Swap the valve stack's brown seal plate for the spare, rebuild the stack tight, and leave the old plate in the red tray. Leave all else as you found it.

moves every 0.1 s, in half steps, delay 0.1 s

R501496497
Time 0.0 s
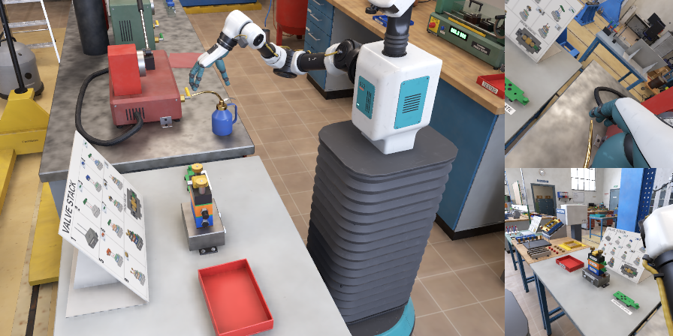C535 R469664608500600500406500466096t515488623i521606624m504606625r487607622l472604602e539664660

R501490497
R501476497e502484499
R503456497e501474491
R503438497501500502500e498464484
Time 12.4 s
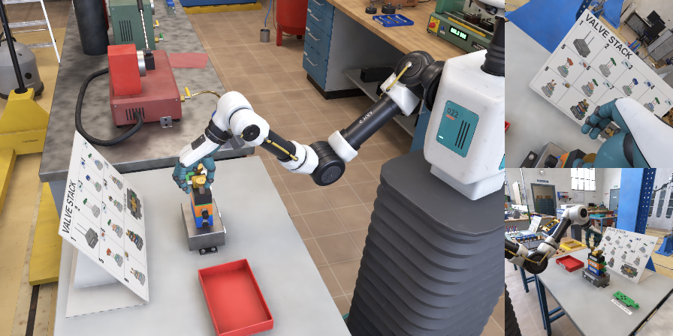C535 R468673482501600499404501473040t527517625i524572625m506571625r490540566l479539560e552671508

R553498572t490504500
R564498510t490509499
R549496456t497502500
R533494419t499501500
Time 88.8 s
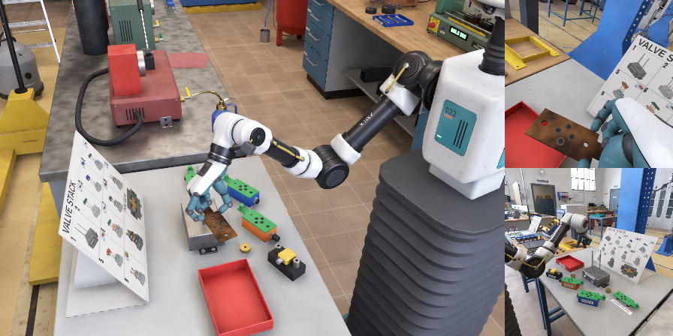C535 R483684452518595474416501446026t517519608i516574608m506545563r489543556l478542551e560677501

R543578422
R543574426
R538570432
R533554445
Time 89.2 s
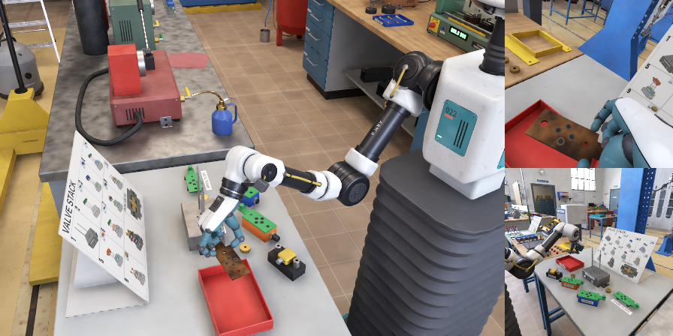C535 R490699438518595474416501446026t517519608i516574608m506545563r489543556l478542551e571681490

R523538459
R514518480
hold
R504498499
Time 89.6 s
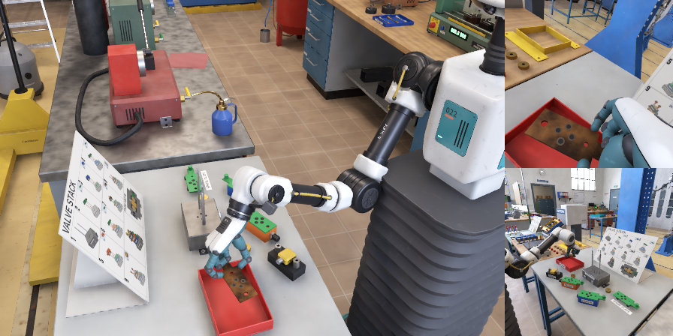C535 R493705433518595474416501446026t517519608i516574608m506545563r489543556l478542551e576682486

hold
hold
R499512498
R497532497499500498500
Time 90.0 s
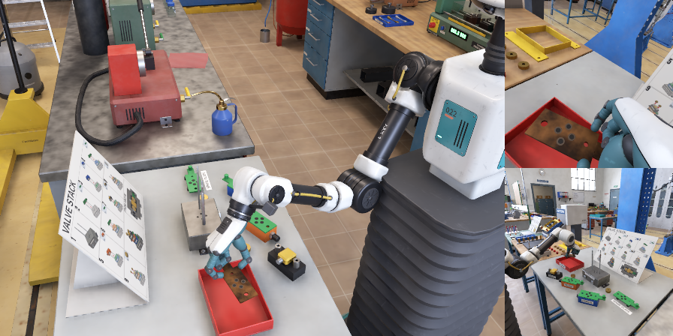C535 R493705433518595474416501446026t517519608i516574608m506545563r489543556l478542551e576682486

R495560498
R495574498t499513496
R497570499
R502554499
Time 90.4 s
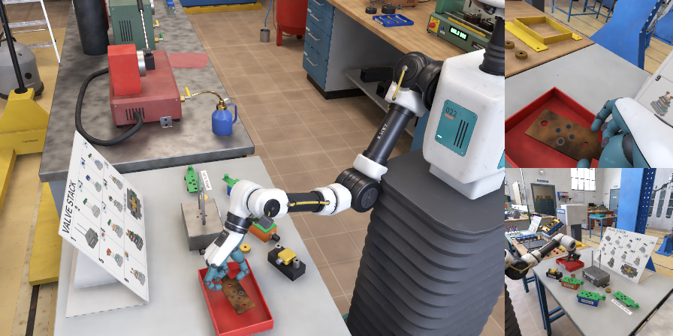C535 R492718433519595474416502446026t516519608i516574608m506545563r489543556l478542551e576682488

R504538499
R504528499t500509497i502490497
R502514499
hold
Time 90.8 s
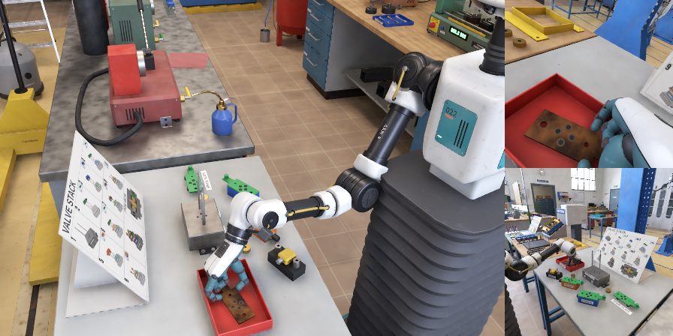C535 R492725432519595473416501446026t516519607i517574608m506545563r489543556l478542551e576683489

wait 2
Rt500505498i501495498
R502494499t501500500i500499500
R502492499t499498500i500502500
R502490499t499495503i499505500
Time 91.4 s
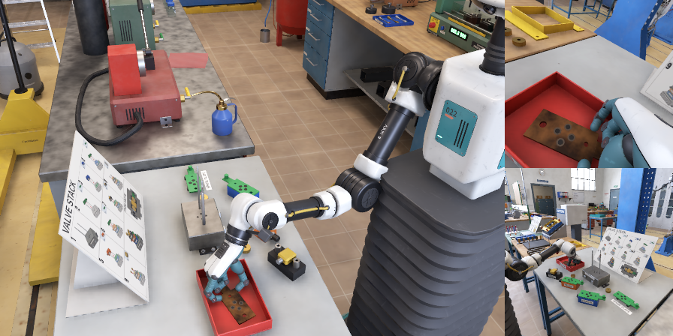C535 R492724433519595474416501446026t516518607i517574608m506545563r489543556l478542551e576683489

R504478499t498492506i498509504m500499503r500499502l500499501
R504464499t499495504i498506504m500499507r501497503l500500503
R502442499t500498501m500499508r500498506l500499503
R500424504m500499507r500499504l501498506
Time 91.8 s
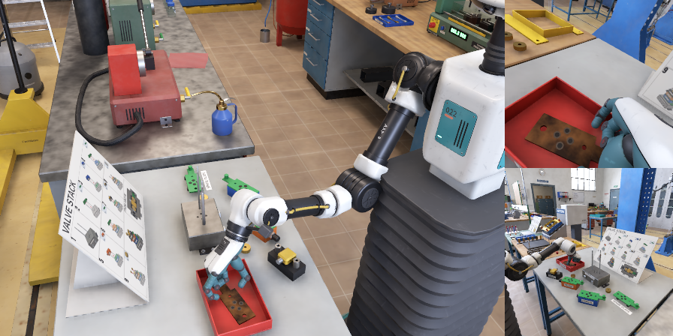C535 R492719432519595473416501446036t515512612i515582612m506544569r490540559l478541553e576683488

R497410514500502500500m500500505r500500503
R491402527503506501500r500500502l501500503
R485396544503508503500r500500502l500500502
R479392557503510503500m500500501r500500502
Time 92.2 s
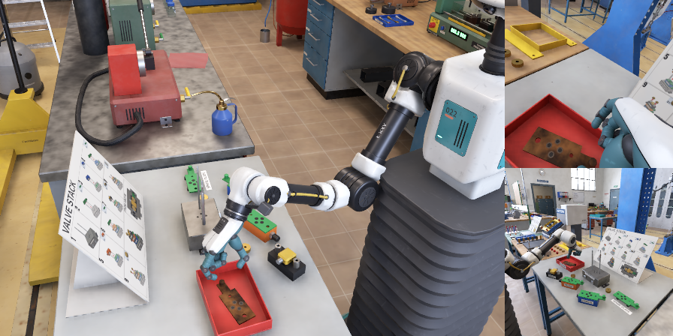C535 R490702437517595474414501449035t515512611i515581612m506544573r490540563l478540558e573681489

R477392564505510502500r500500502
R476392567506510504500r500500502l501500501
R473400575506512504500r500500502
R471408582503512503500
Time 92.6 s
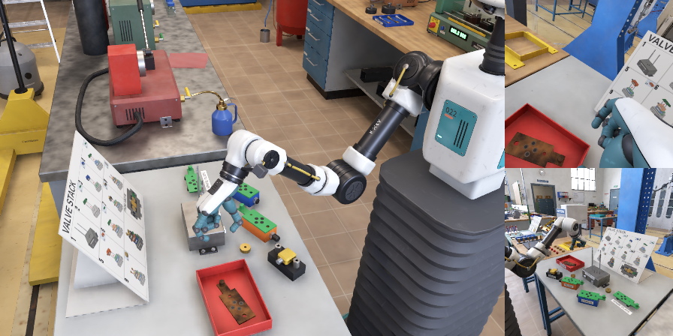C535 R485682450512596476411500455035t515512611i515581612m506543574r490540565l479540559e564678494

R467422594500512500500
R464436602496510500500
R461452611495510498500
R462460613495510498500
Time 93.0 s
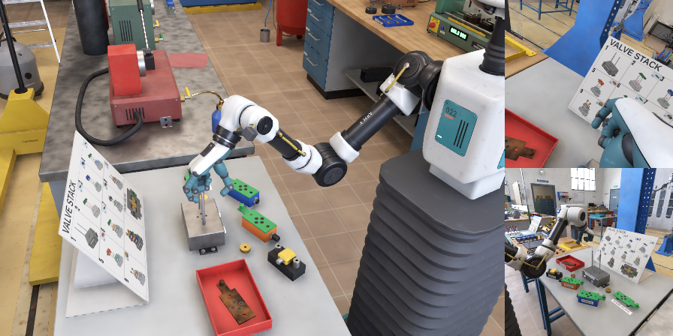C535 R477670469511596473408500462035t515512611i515581612m506543574r490540566l479540559e554674513

R465470616497510497500
R466478618500510500500
R468486619503508501500
R468492619503508501500
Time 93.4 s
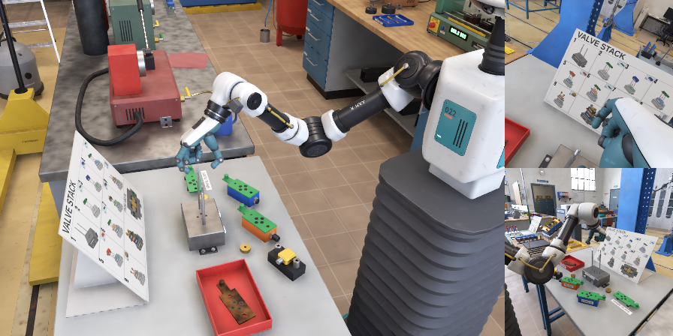C535 R470666491510596472405500467035t515512611i515581612m506543574r490540566l479540559e550666537

R468500619503508501500
R470508618503508503500
R472520618505506502500
R475534614505506502500
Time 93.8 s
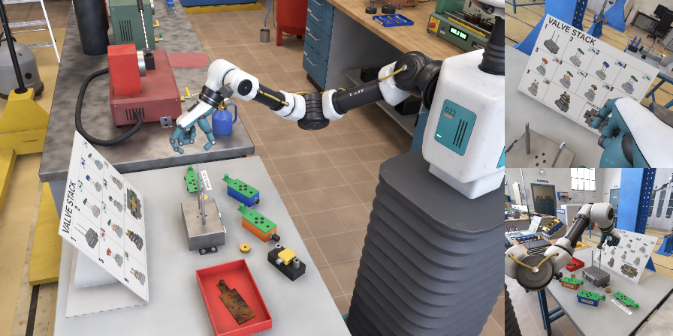C535 R464668514508596474404500472035t515512611i515581612m506543574r490540566l479540559e552656558

R477552607
R478566600
R480578593500500500500
R482586588
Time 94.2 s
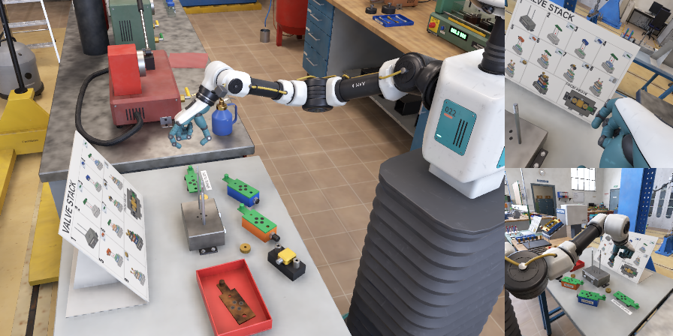C535 R459680533507597475404500473035t515512611i515581612m506543574r490540566l479540559e556651567

R484590583
R486590580
R485588578501500502500
R485580574
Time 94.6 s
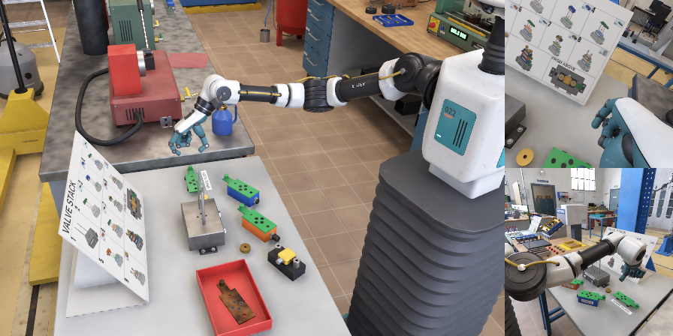C535 R456698549507596475404500473035t515512611i515581612m506543574r490540566l479540559e556652565

R489566560
R494546541
R499524520
R503506507
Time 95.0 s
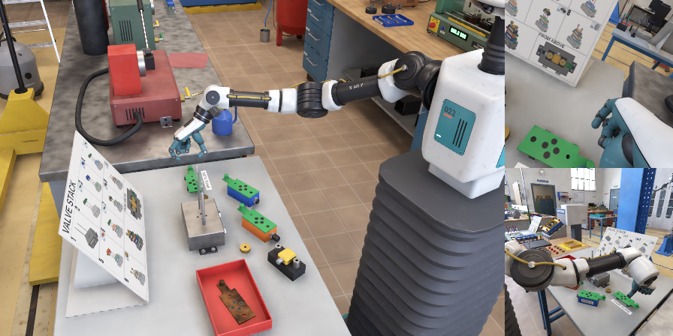C535 R453708558507596474404500473035t515512611i515581612m506543574r490540566l479540559e551652559

hold
hold
hold
R504494499500498500500
